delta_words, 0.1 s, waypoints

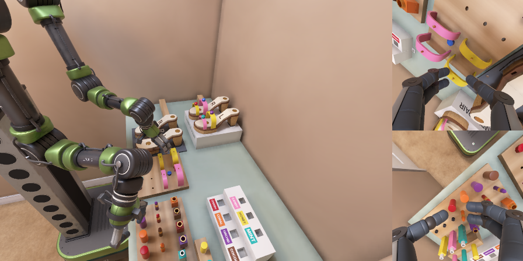R -163 591 236, 0 100 0, 32 0 95, 28, tips 0 -24 129, 12 22 130, -12 22 131. L -117 619 600, 49 87 -10, -62 43 65, 29, tips 0 24 146, 12 -23 146, -12 -22 147. Base. Camera 1539, 3 64 77, 100 -5 0

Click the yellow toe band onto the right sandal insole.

R up 1 open 1t500500500i500500500m500500500 L left 10 down 3 near 5 tipaway 13 cw 26 tipleft 4 open 1t500500500i500500500m500500500 B501500500
